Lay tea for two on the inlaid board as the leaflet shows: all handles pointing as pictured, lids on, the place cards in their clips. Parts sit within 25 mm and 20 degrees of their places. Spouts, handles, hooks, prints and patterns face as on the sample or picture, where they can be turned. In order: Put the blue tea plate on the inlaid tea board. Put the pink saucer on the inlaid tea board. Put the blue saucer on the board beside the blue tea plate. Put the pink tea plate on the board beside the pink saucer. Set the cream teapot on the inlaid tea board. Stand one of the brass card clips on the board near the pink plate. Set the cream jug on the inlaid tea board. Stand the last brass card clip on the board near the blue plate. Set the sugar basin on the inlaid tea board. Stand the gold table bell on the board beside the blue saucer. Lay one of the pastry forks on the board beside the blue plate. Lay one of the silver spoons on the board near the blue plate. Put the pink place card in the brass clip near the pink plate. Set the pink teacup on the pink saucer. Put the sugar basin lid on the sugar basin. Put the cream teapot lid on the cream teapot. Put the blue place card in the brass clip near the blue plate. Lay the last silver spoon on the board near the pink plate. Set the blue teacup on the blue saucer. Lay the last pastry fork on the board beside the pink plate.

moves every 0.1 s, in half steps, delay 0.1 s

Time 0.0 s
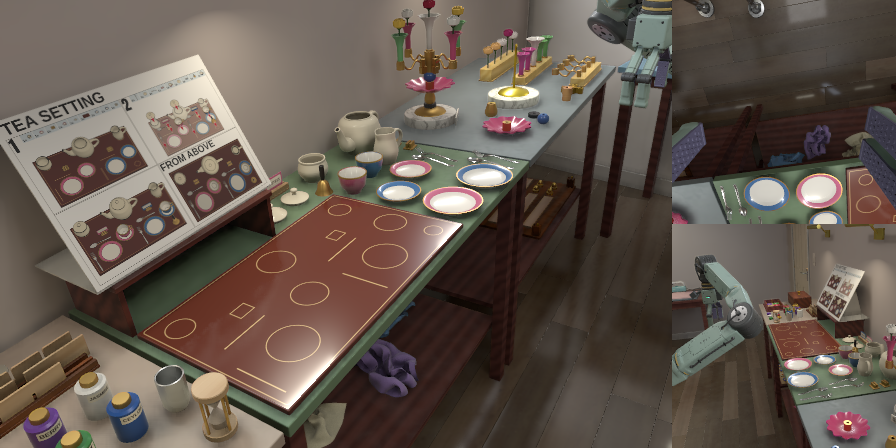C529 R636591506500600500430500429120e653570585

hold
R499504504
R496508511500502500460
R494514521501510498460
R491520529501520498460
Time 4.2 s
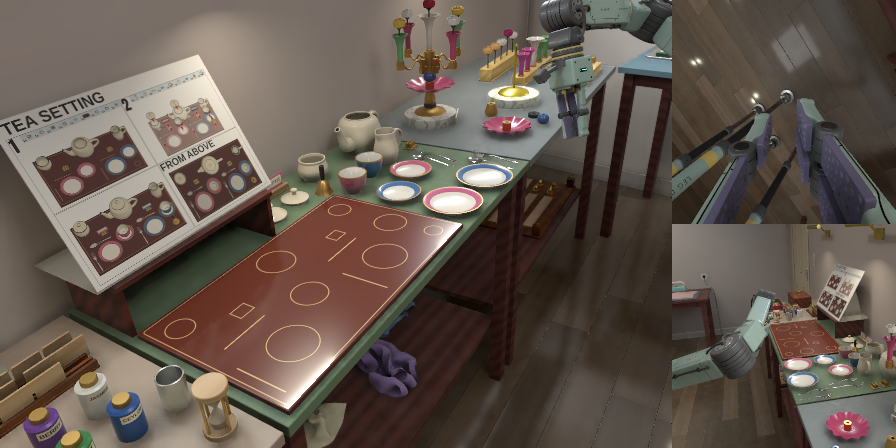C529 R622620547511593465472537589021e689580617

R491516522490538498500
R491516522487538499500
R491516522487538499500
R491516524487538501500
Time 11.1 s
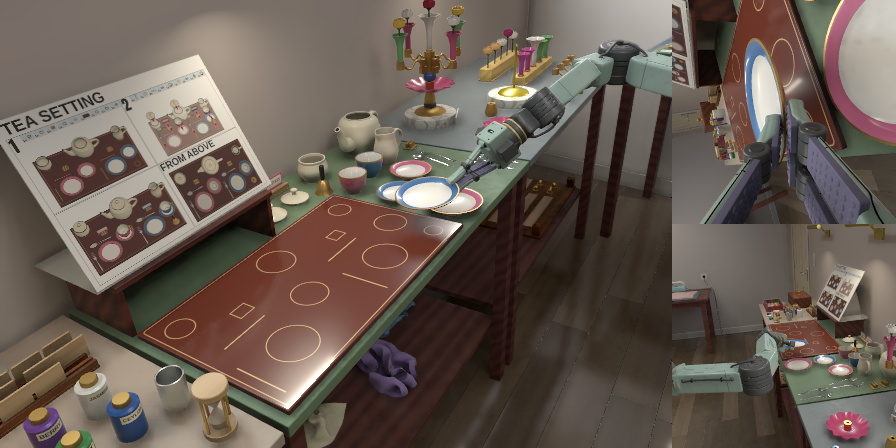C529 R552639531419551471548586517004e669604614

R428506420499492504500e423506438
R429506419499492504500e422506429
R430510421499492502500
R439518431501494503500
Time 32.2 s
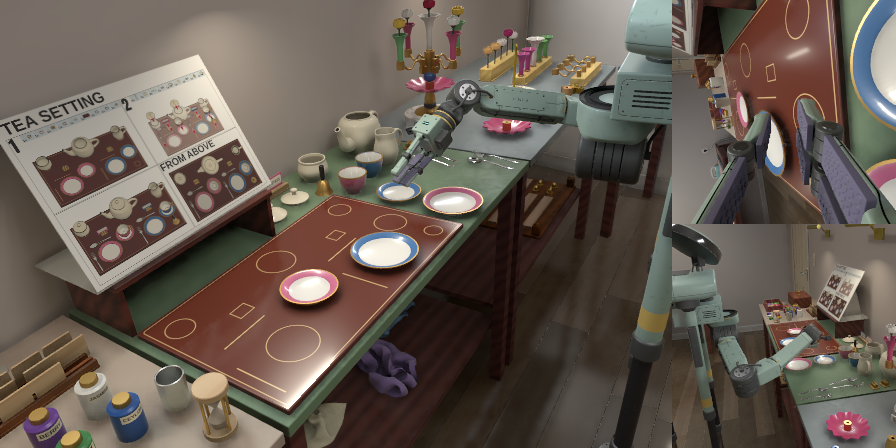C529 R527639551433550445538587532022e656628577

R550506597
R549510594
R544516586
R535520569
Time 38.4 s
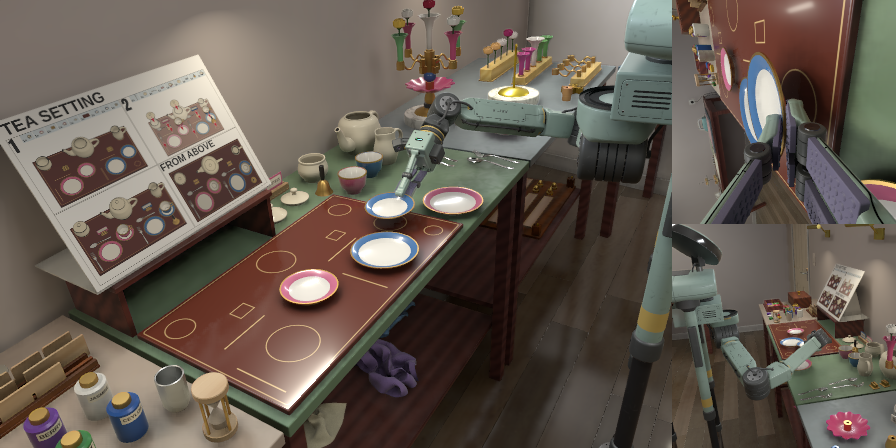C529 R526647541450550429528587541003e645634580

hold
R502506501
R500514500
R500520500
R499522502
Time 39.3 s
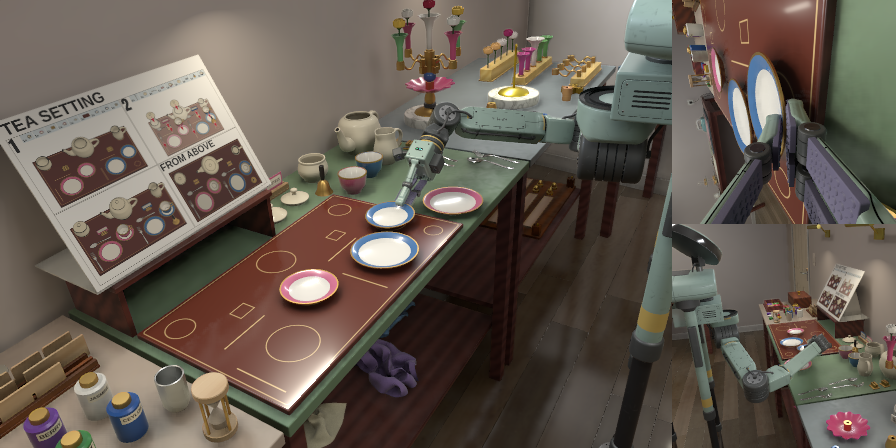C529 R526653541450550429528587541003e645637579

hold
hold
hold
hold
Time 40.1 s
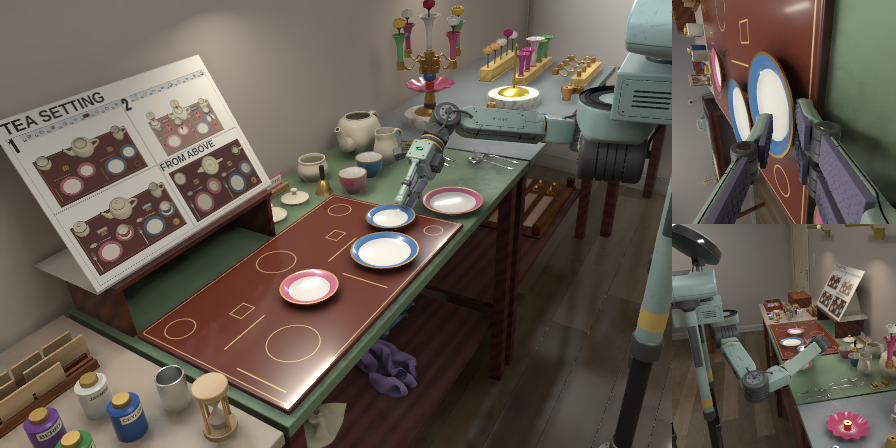C529 R526652542450550429528587541019e645637579

R524466533
R525462529
R530462522500500500503
R547468527
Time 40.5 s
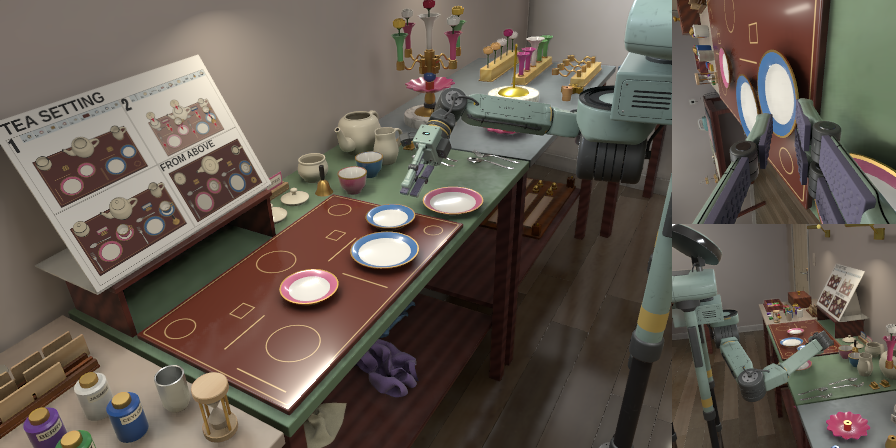C529 R531645548450550429529587541019e649634579

R570474540
R588480549
R597484555
R597488555
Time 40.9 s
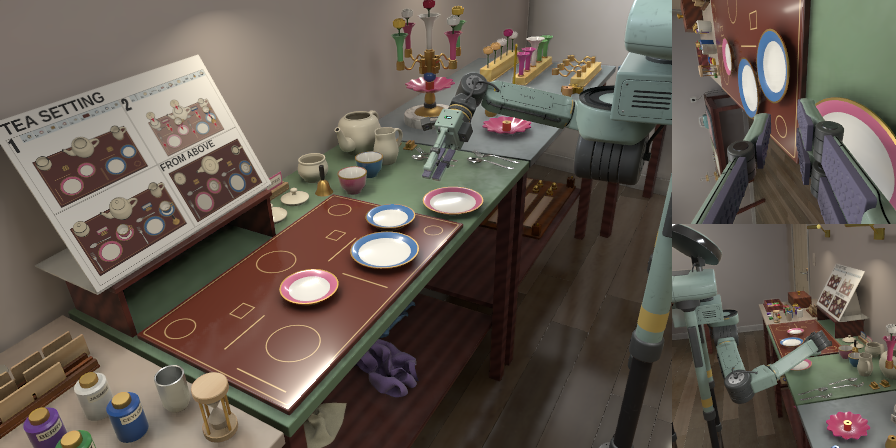C529 R547640557450550429529587541022e659633574

R597494555
R592508551
R574520542
R546526526499498497500
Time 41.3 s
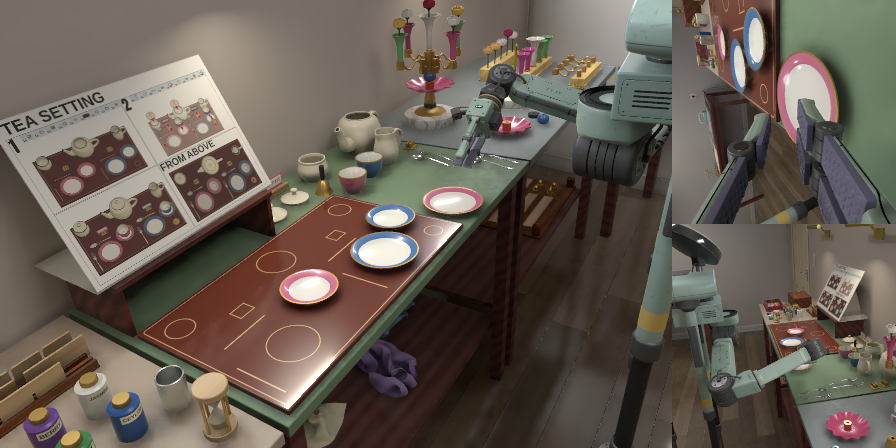C529 R567640568449550429528587541022e671633567

R521526512
R506518502
hold
hold
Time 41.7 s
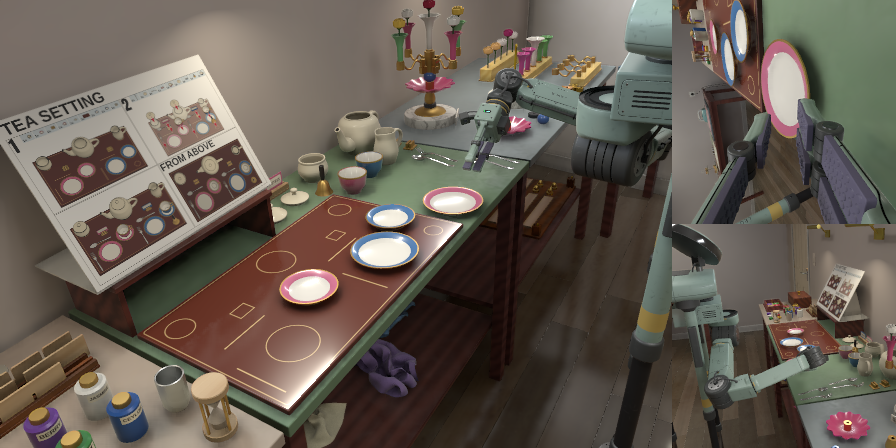C529 R571644571450550429529587540022e674635564

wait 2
R498506499
R495512496
R492524488
R488532482
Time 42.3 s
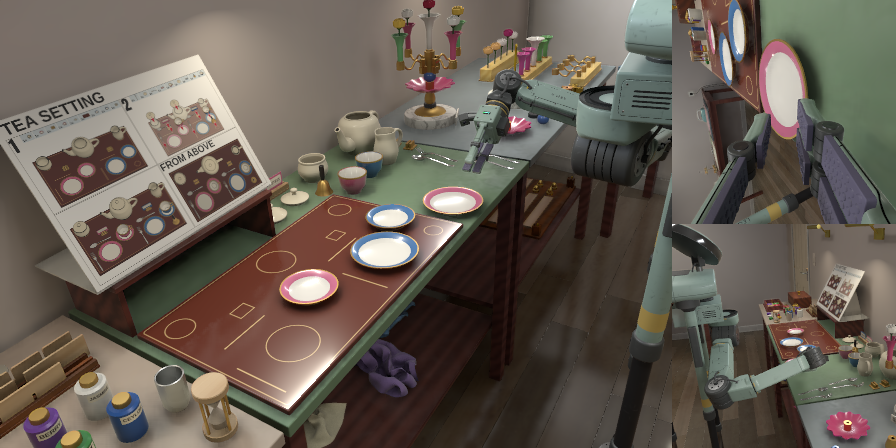C529 R571645570451550429529587541022e673636564

R483536476
R480534473502500501500
R482526474
R485518479
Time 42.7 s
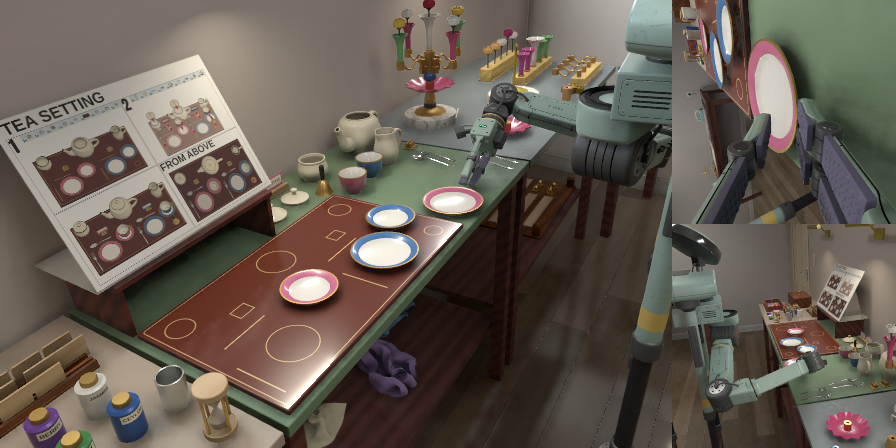C529 R567652565451550429529587541022e673640563

R489512485
R492508488
hold
hold
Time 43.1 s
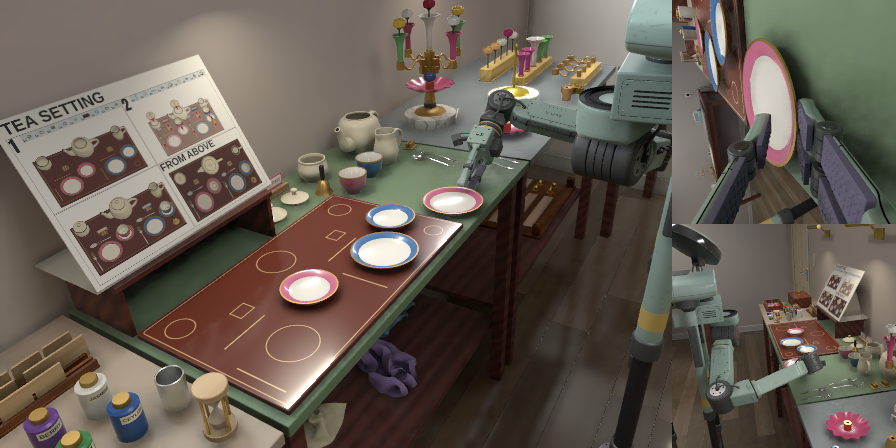C529 R565655562450550429529587541021e673642562

R499504497500500500479
hold
hold
hold
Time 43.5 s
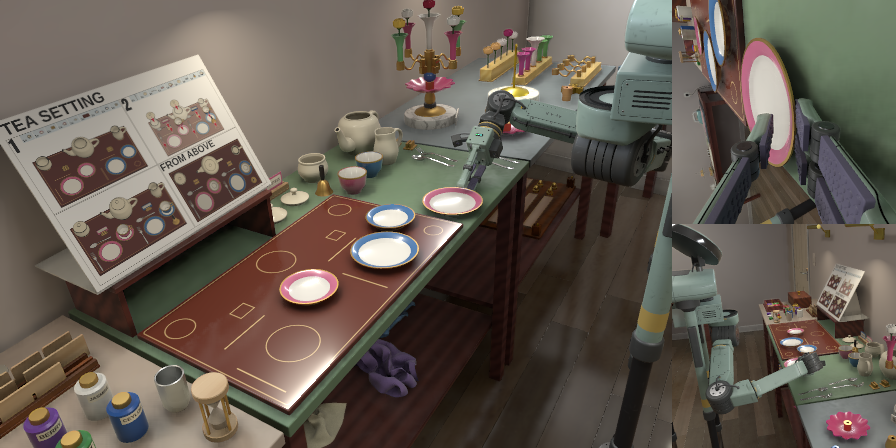C529 R565656562451550429529586541015e673642562

hold
hold
hold
hold
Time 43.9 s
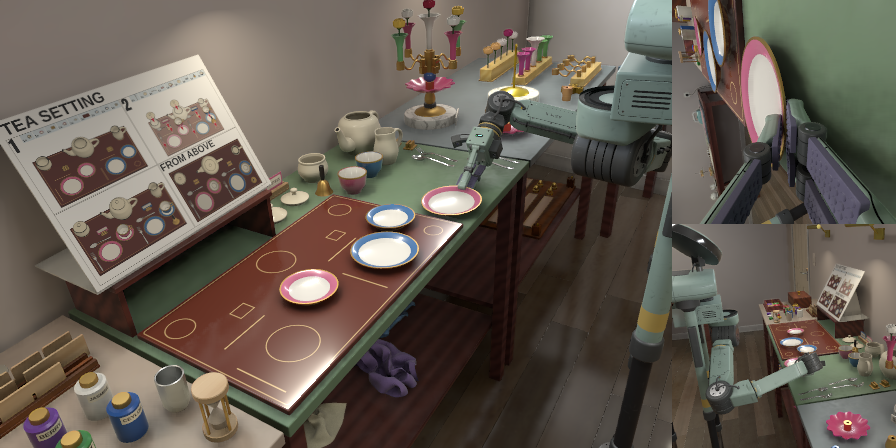C529 R565656561451550429529586541003e673642562

R499488502
R498474499
R490452492
R479436481497502501500
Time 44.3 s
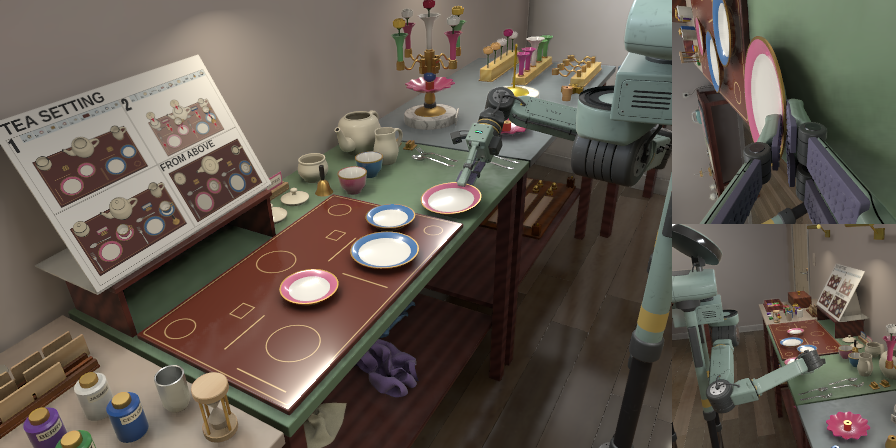C529 R564652561451551430529586542003e673641563

R459438461
R439448442497504503500
R425464428497506503500
R420476424497506501500
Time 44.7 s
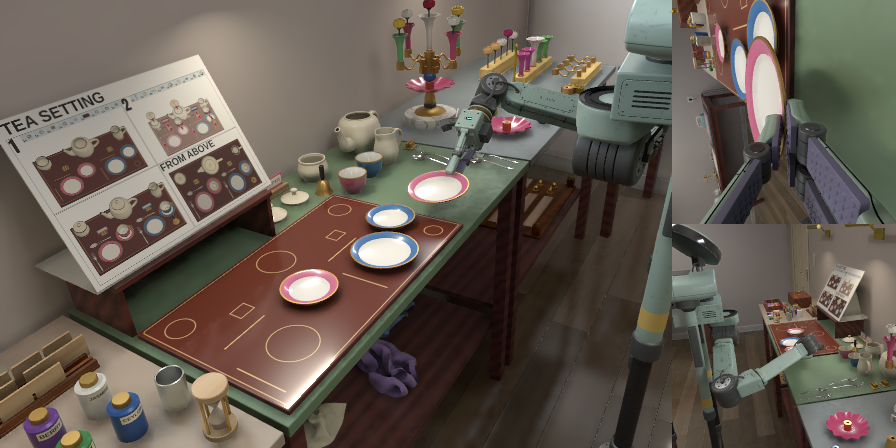C529 R554641552449551431530586541003e669635568

R417486421497506501500
R418494423497506503500
R417498421497506503500
R418500419497506501500
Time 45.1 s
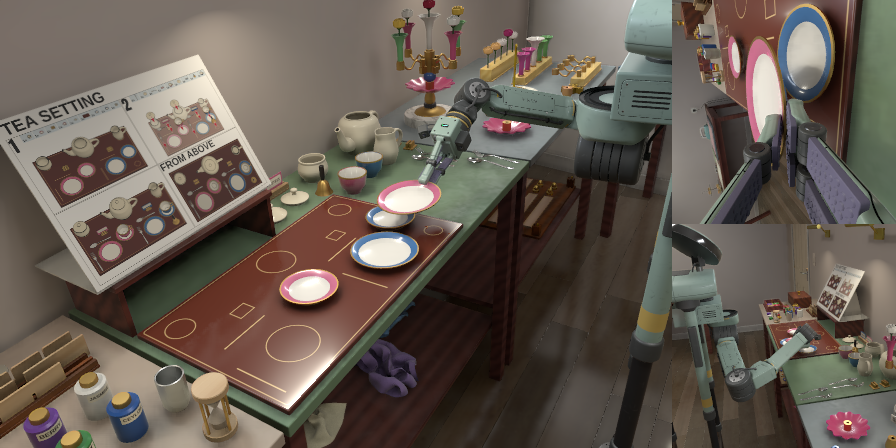C529 R536638535446551433532586539003e659631575

R422500418499506502500
R427500416499506502500e422472530
R429498412497506503500
R430498409497506503500
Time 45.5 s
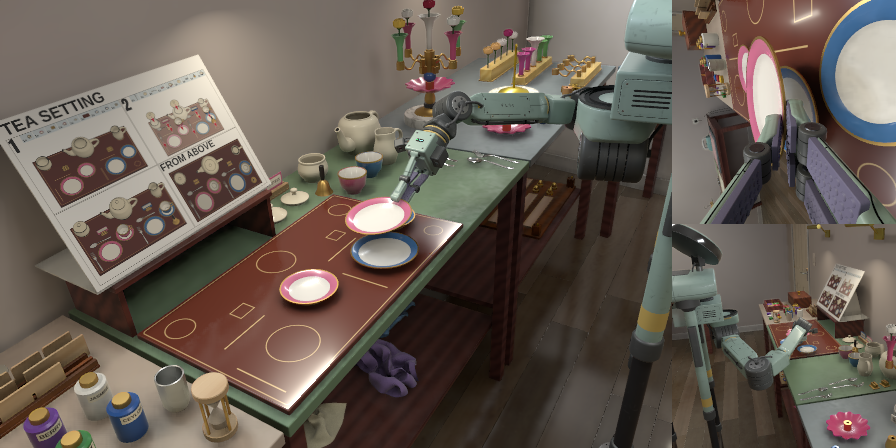C529 R520639517443551436534586538003e643624583

R433500407499508502500
R437500403499508502500
R443498405499506502500e388410495
R446498402497504501500e382410482
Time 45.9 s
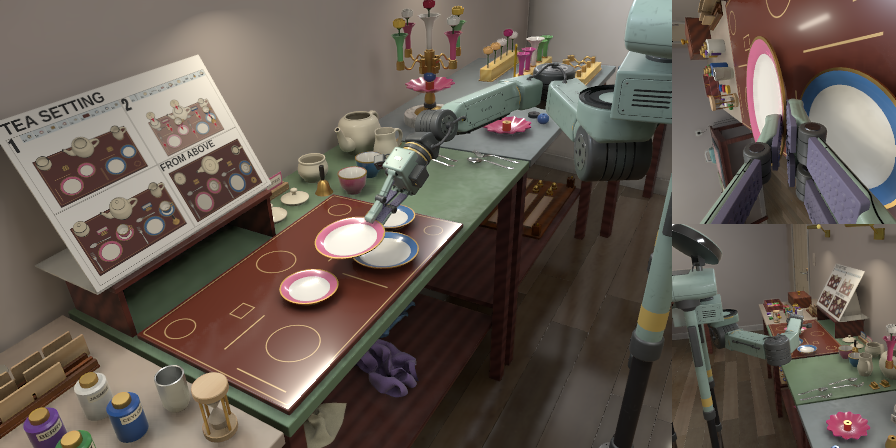C529 R506639497440551439536586536003e621607586

R449500399497504501500e378438472
R453498394499504504500e379496474
R453498394499506504500e376548471
R453500396497506503500e377570463
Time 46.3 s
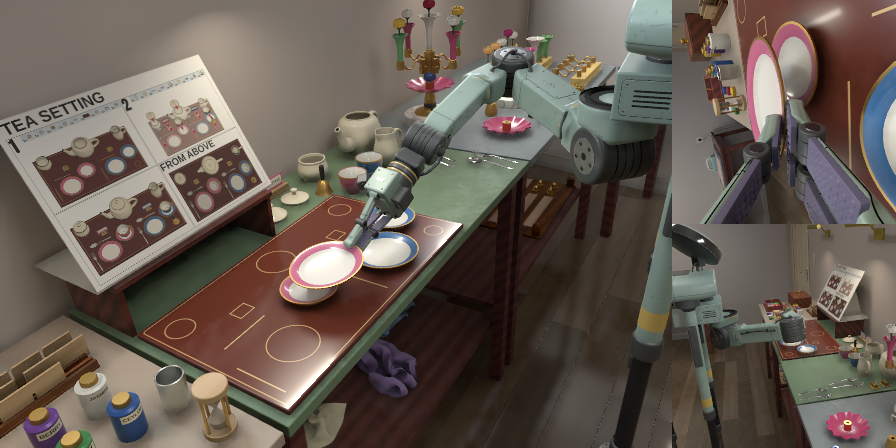C529 R496639475438551441537586535003e595595581

R454504396497506503500e378570448
R456510399499506504500e388562441
R458516409499504502500e401554436
R465524424497504501500e423544444
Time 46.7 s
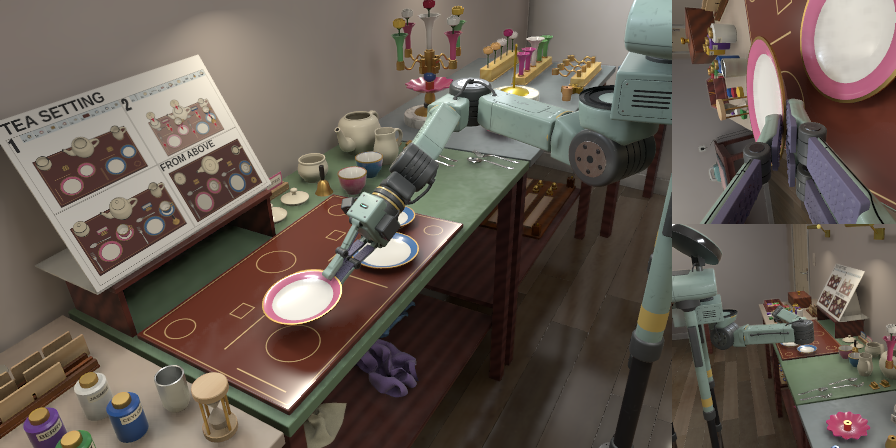C529 R486641454435551444539586533003e569607571

R476526450
R489524479
R495512496
hold
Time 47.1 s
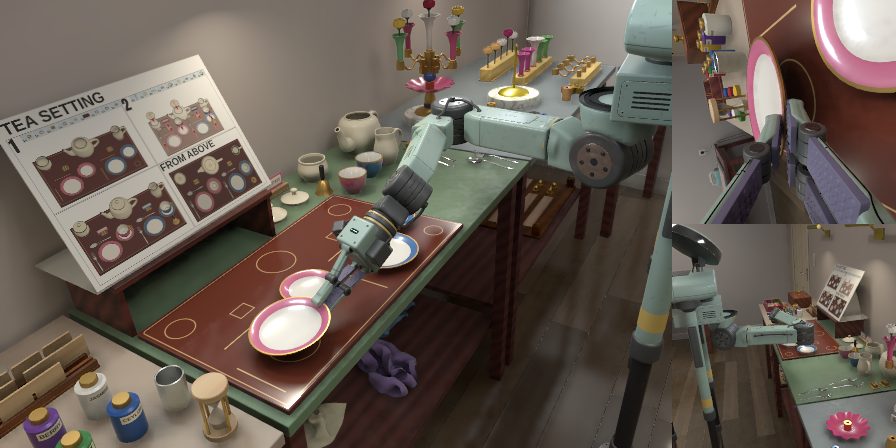C529 R482647445434551444539586532003e557614562

hold
hold
R500498500499500504500
hold
R500504500
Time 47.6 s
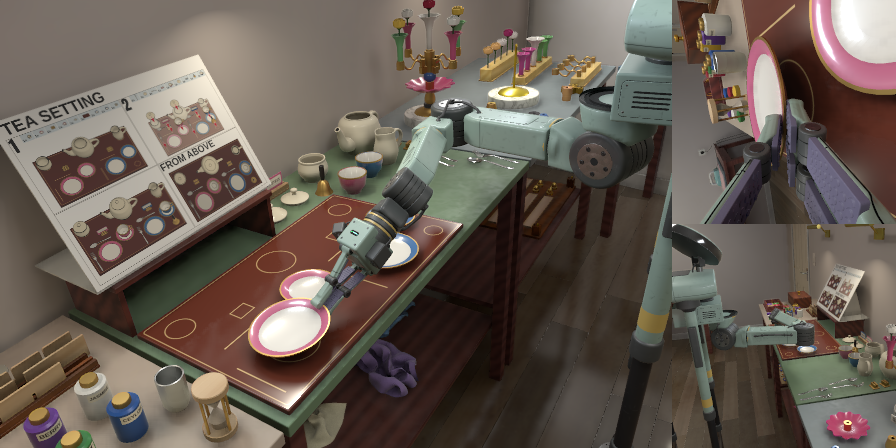C529 R482647444434550444539586532003e557616562

R497510501
R497518501
R499520502
R500518500
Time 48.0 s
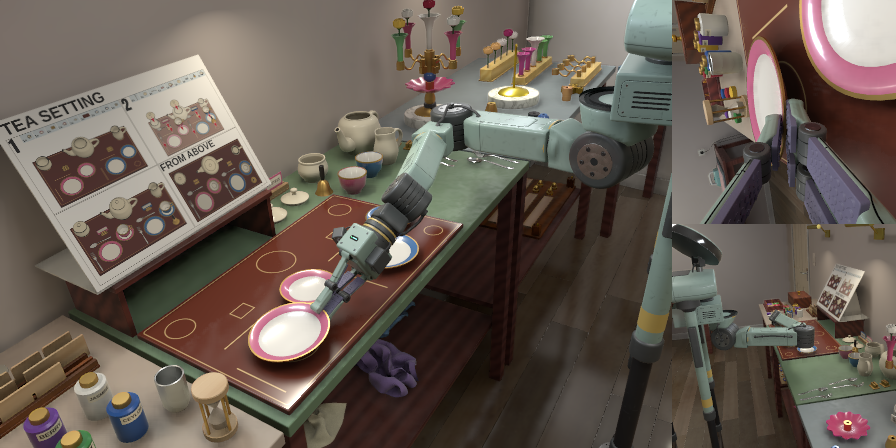C529 R481650445434550444538587532003e557618562

R500514500
hold
R502504501501500498513
R500502500
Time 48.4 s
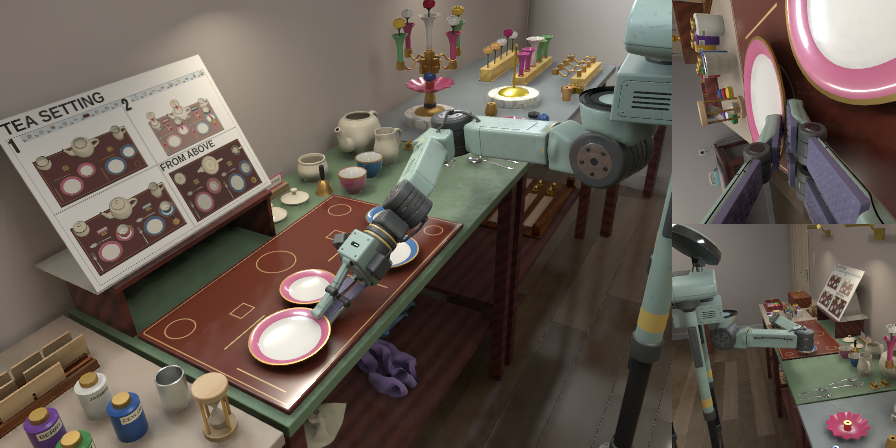C529 R481653445433549444538587532003e558622562

hold
hold
hold
hold
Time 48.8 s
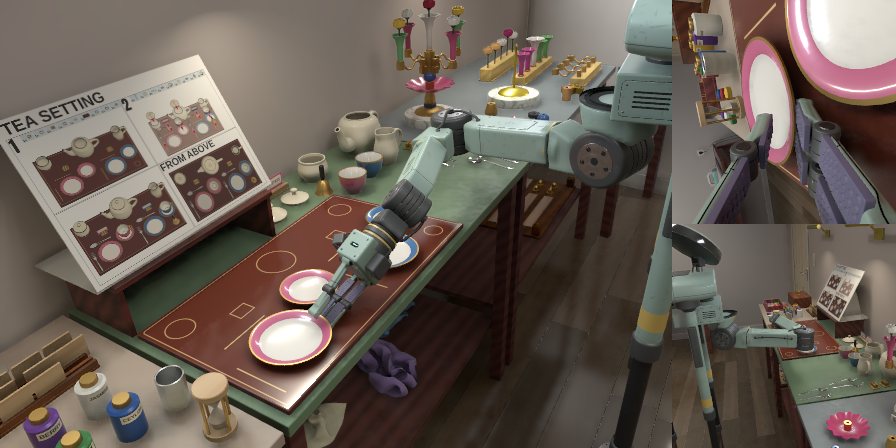C529 R481653444434550444538587532019e557621562

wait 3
R508496507e508492507
R516488515e514482514
R524476520e522478521
R529466524e527472525
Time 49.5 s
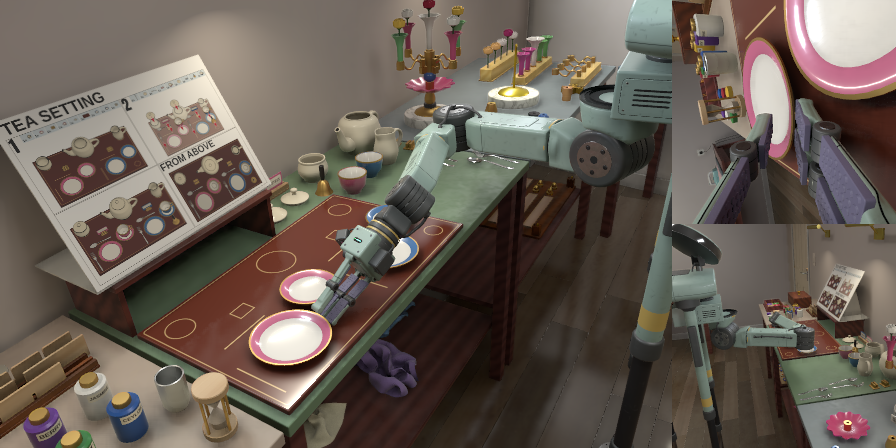C529 R484651447434550444539586532019e559620563

R521452519e522460521
R511448515500500500511
R505452530
R507464554e551454535
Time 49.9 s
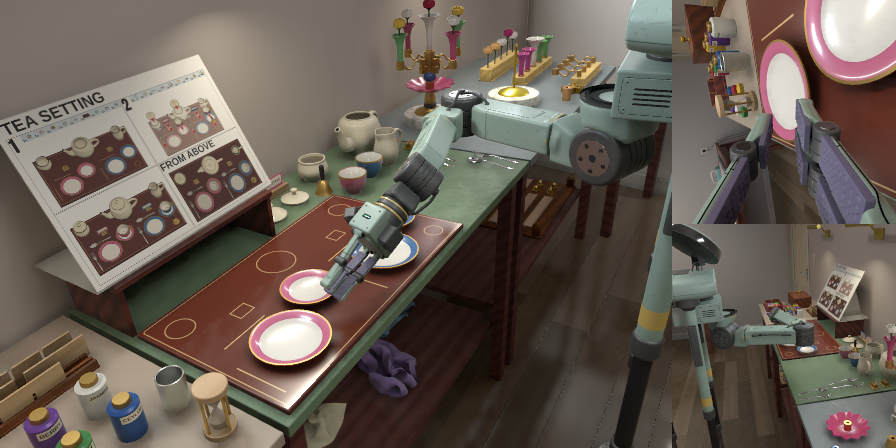C529 R488641451434550444539586532020e563612567

R509470581e578448548
R513474599e597448548
R514478606e609446546
R514482608
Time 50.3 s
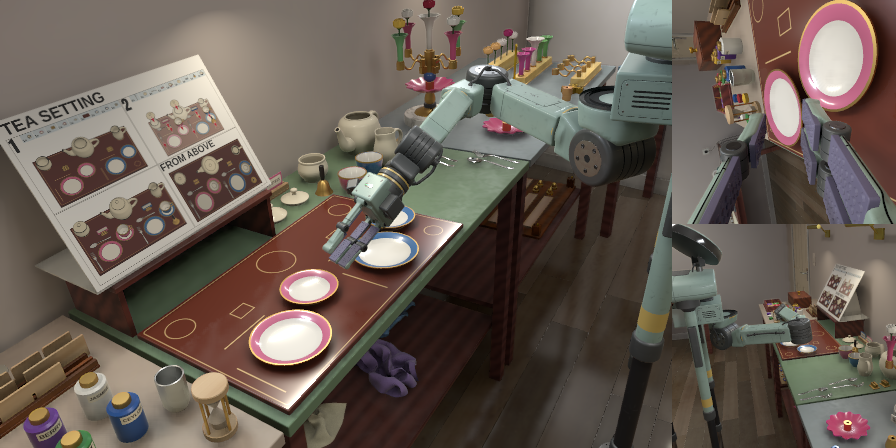C529 R490635469434550444539587532030e579602576

R512484612
R513486610
R512488614501504498500
R514488613501506498500
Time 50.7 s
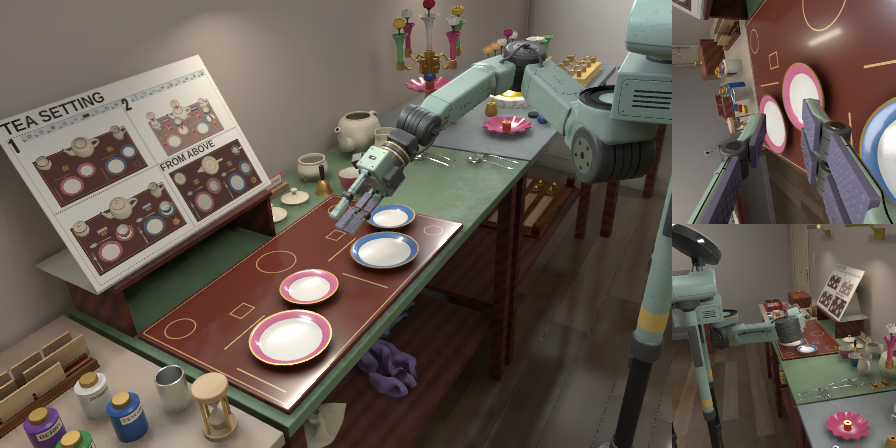C529 R493632492433550445539586532030e601593583

R513490610503510497500
R514490613504516495500
R513490610504518495500
R514490613504520495500
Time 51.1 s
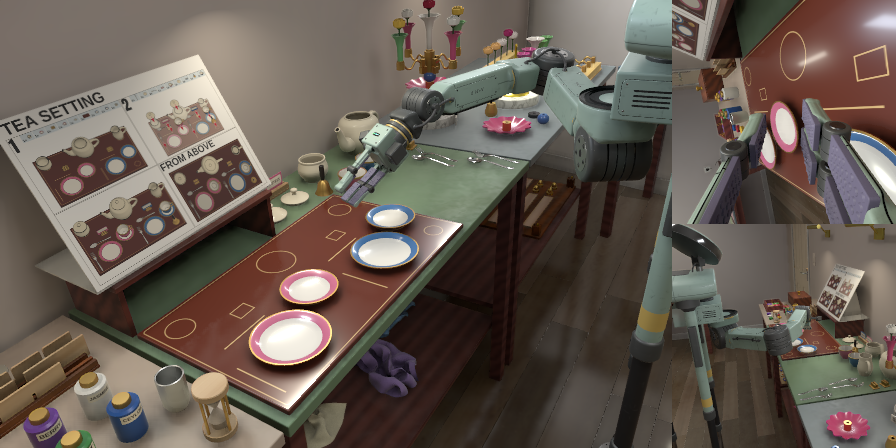C529 R496629516430553452544585529030e618598585

R514492613504520495500
R514490613503520493500
R512490612503520493500
R513492610502518494500
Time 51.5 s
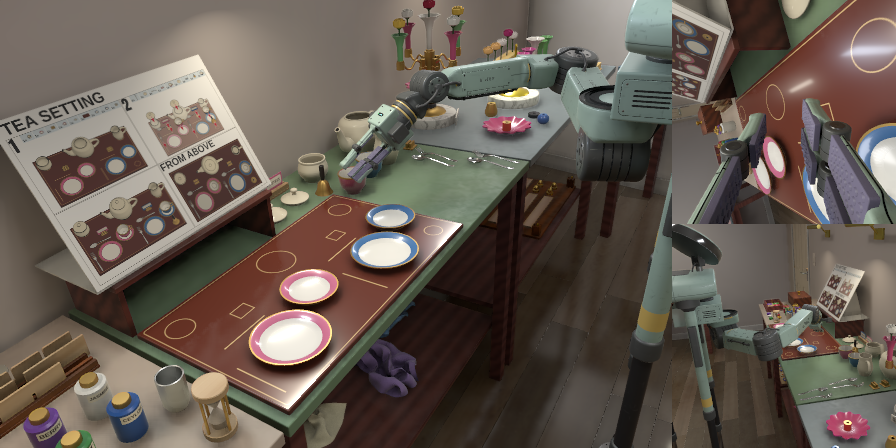C529 R499627540426557463551582524030e631599585

R513490615504518495500e532506495
R513490610502520494500e526500495
R513490615502520494500e519494495
R513490615502520494500e515490495
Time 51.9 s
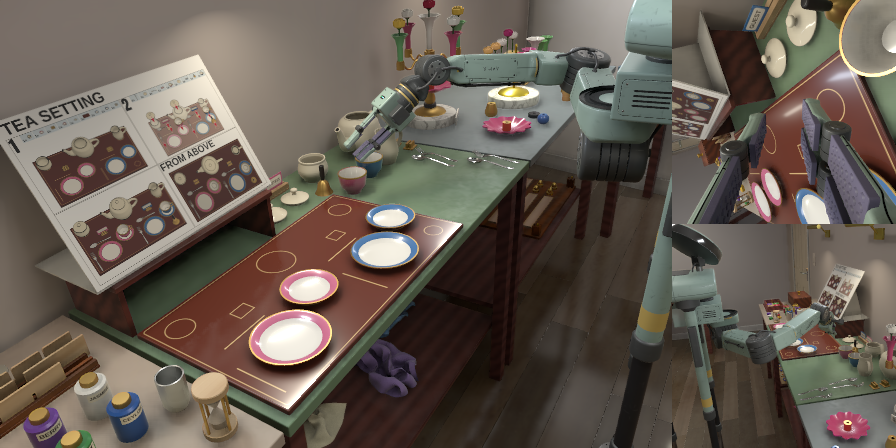C529 R502625564424560475557580518030e638600583

R515490611502520494500e508492497
R515490611502520494500
R515490611502520494500
R514490613503520493500
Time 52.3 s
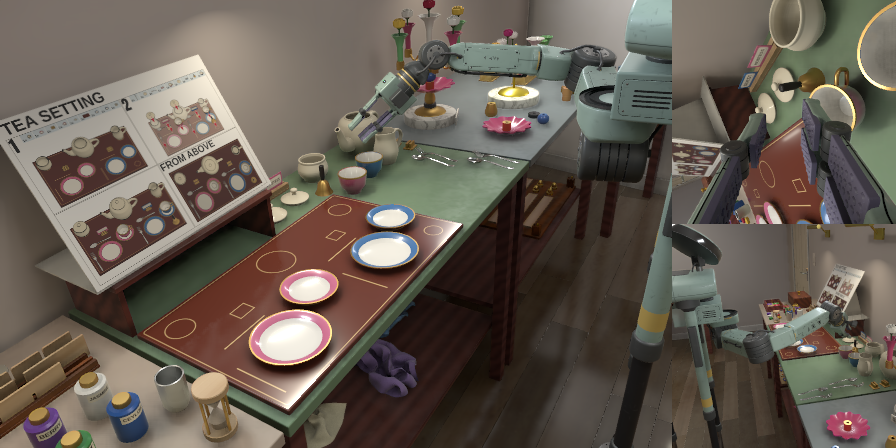C529 R505623588424563486563577511030e640599583

R512492612503520493500
R512492614500520494500
R510494611500520494500
R509494611500520494500
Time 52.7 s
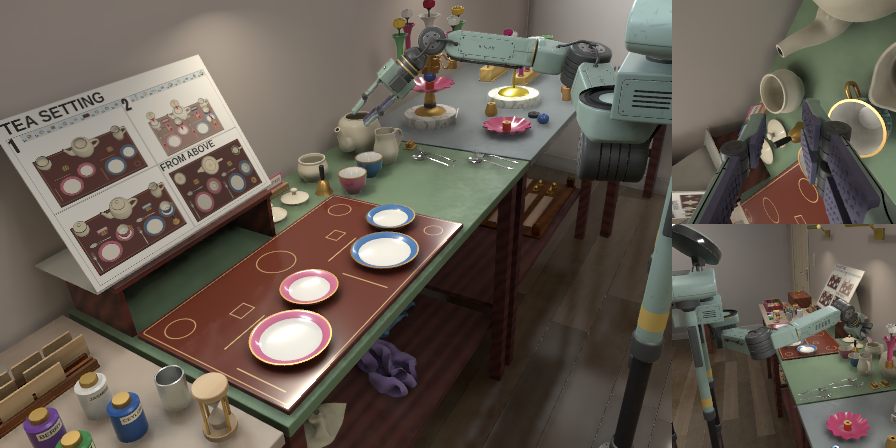C529 R508621612426567497567574502030e638596583

R507496614502520494500
R505500609502518494500
R501504601501514496500
R495508584501510498500
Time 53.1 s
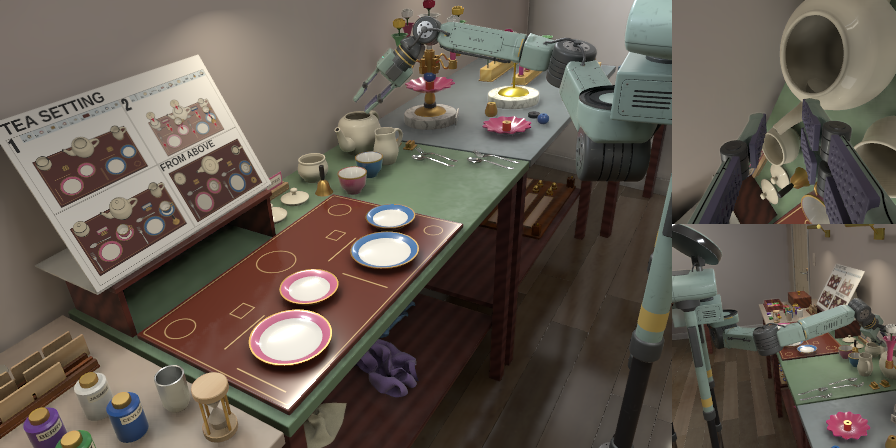C529 R510620636429570506570571493030e630595584

R490512558
R486514531
R489510511
hold
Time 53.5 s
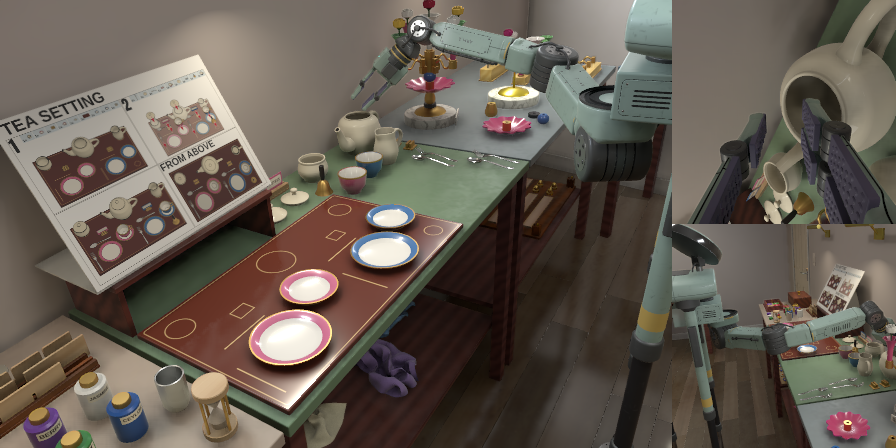C529 R508623646430571508570571491030e620597585

hold
hold
hold
R493504502
R487512501
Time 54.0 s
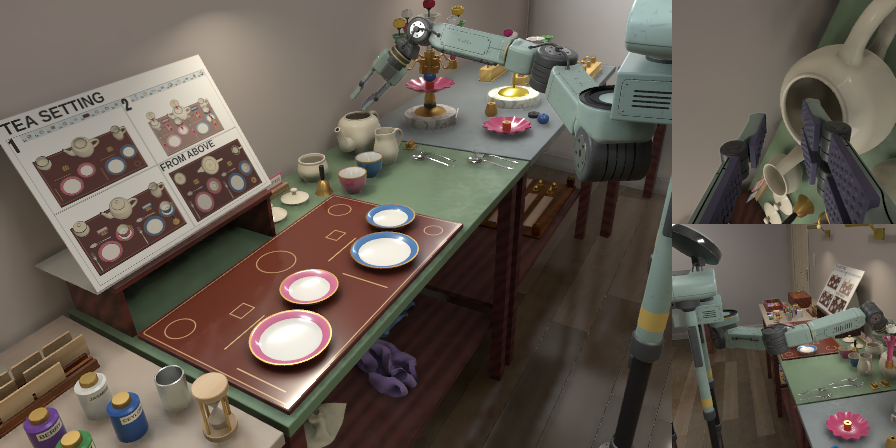C529 R508623646430571509570571491030e620597585

R476524501
R467534502
R460540504
R457542505
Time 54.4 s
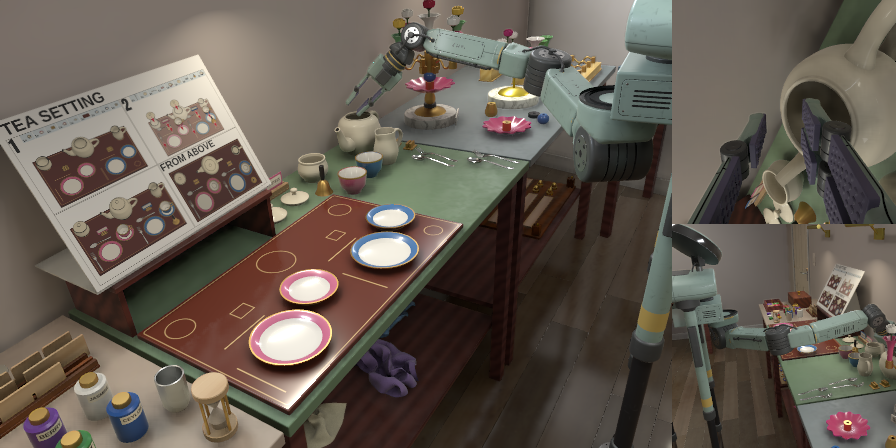C529 R503627647430571509570571491030e616599585

R466536506500502500500
R474528505
R482518502
R487512501
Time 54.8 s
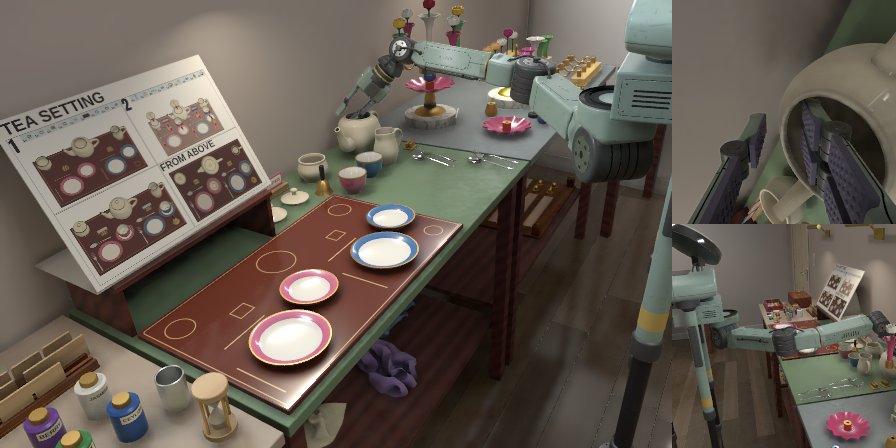C529 R496635648430571509570571491030e608603585

R493506502
hold
R500500500
R500500500500500500470
hold
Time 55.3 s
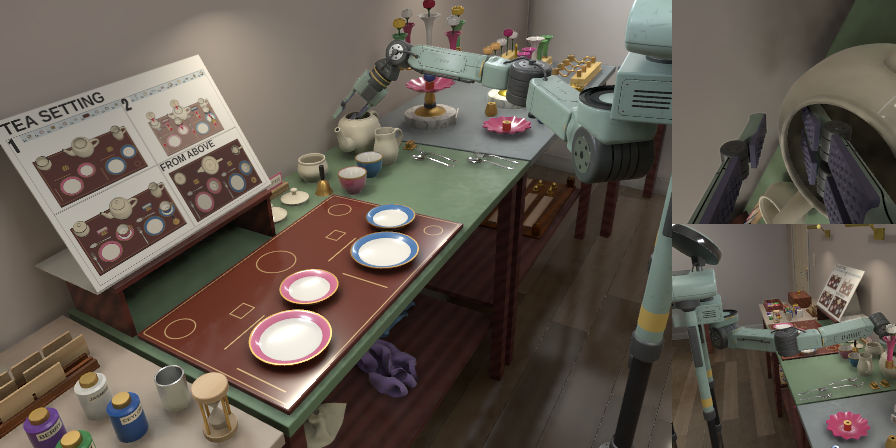C529 R494637648430571509570571491030e606604585

hold
hold
hold
hold
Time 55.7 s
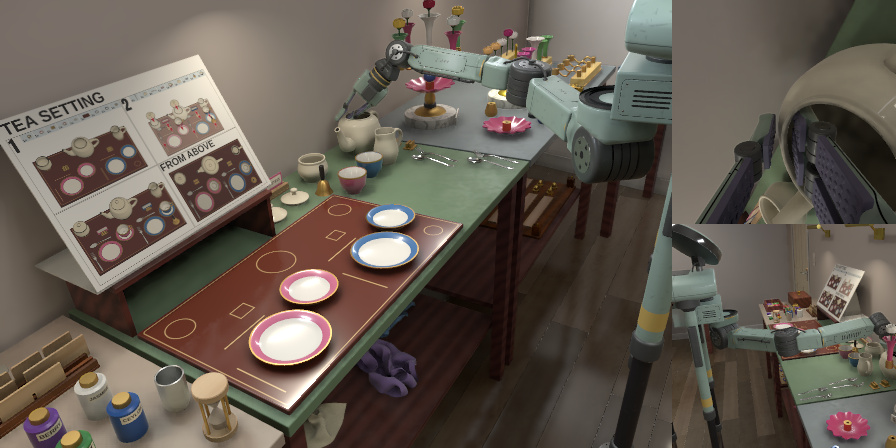C529 R494637648430571509570571491010e606604585

hold
hold
hold
hold
R501488498
